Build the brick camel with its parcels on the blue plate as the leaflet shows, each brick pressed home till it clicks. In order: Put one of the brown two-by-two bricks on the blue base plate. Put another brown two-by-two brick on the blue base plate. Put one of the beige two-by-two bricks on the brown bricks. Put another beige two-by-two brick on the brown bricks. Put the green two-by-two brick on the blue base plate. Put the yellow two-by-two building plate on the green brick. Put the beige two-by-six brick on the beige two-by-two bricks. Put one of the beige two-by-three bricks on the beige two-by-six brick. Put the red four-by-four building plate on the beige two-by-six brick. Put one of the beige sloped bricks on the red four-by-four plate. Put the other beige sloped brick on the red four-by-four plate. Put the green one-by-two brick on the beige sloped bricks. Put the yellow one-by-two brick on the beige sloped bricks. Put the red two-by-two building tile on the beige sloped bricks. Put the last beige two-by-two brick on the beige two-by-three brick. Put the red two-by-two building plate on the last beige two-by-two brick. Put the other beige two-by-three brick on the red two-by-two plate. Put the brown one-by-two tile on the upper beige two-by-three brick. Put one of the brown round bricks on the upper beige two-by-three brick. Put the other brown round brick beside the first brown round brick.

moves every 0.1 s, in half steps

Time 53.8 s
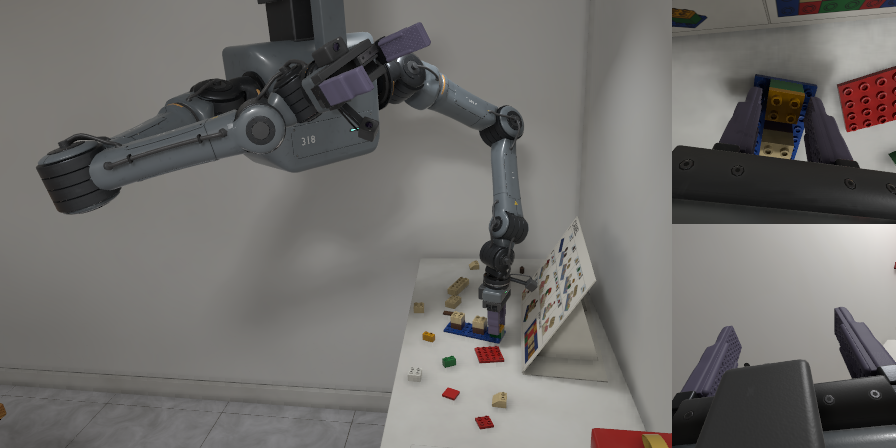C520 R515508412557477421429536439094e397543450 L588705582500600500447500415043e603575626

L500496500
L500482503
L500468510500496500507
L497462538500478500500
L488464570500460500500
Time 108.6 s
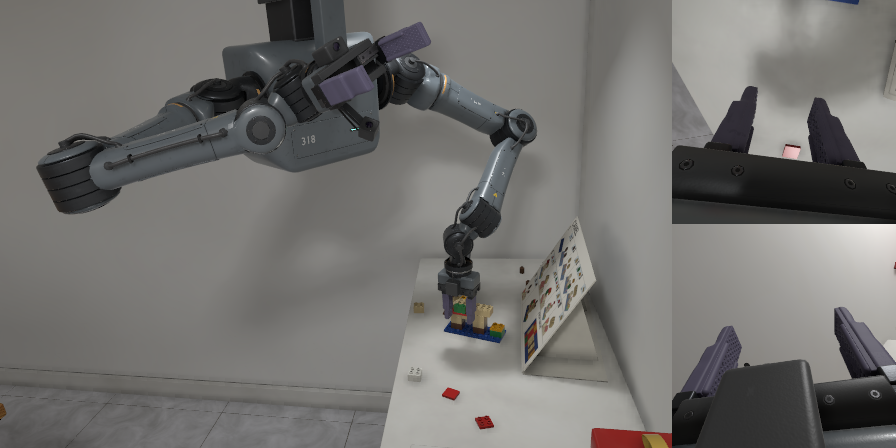C520 R515508412556477421429536439094e397543450 L559685561500600500582500443050e606575611

L467530409500504500500
L469530408500504500500
L470530409500506500500
L470532409
L471532411500504500500
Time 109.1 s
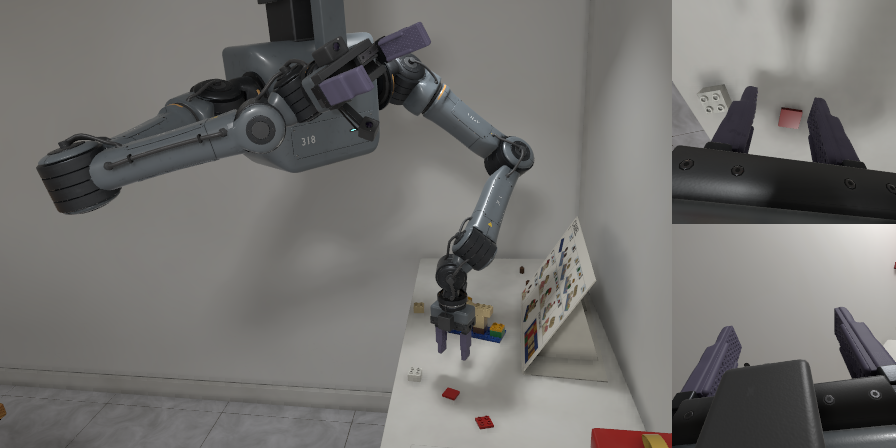C520 R515508412556477421429536439094e397543450 L550694536500600500580500440050e597588587

L473534420500504500500
L477534432499504498500
L485534458
L494530482e483506478
L500518497
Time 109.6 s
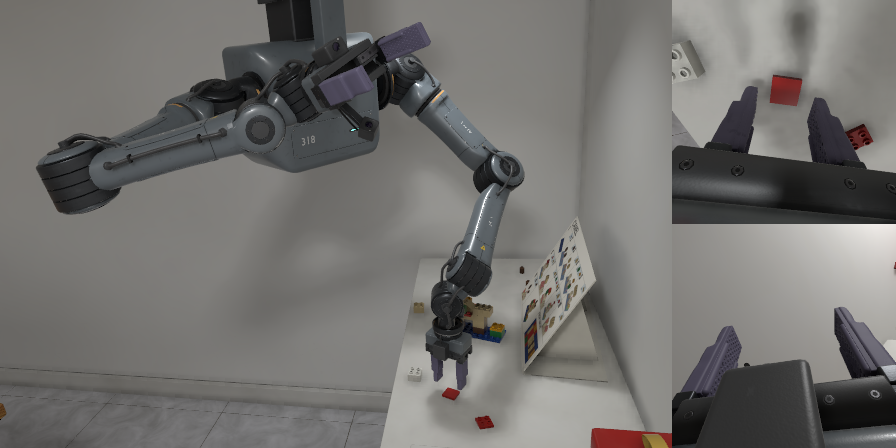C520 R515508412557477421429536439094e397543450 L545703523500600500578500438050e587593573

hold
hold
hold
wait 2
L500516500500496500500
L500532500500494500491
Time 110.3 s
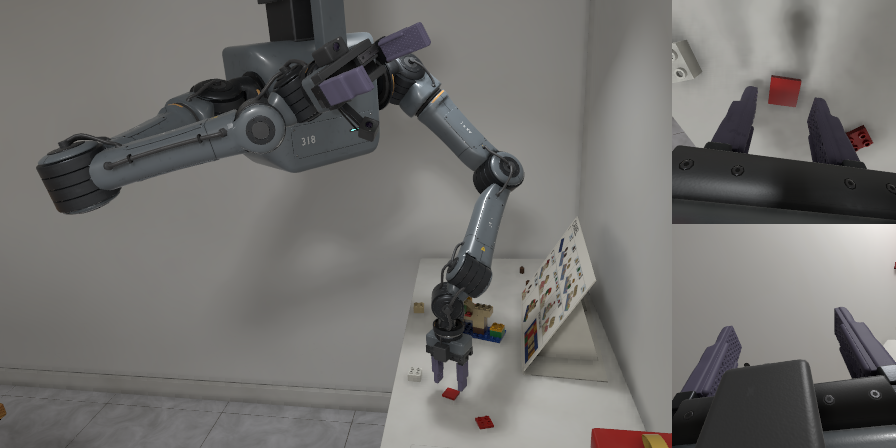C520 R515508412557477421429536439094e397543450 L546704523500600500579500439050e586594573

L498536501500496500500
L503532500
L502518499500498500500
hold
hold
